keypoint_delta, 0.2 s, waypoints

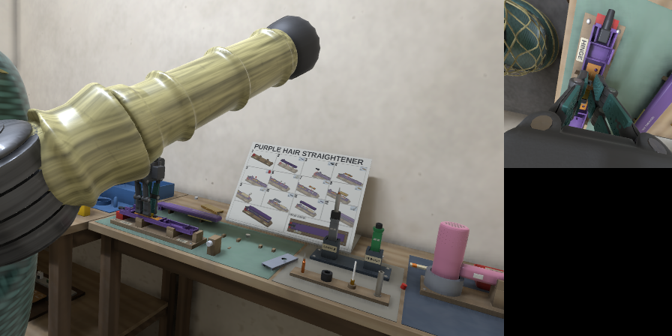R -278 304 965, 0 100 -1, 46 0 89, 12. Base. Camera 368, 2 16 99, 99 -10 0

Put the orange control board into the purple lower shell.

R501503501500500503496500494 B500500500
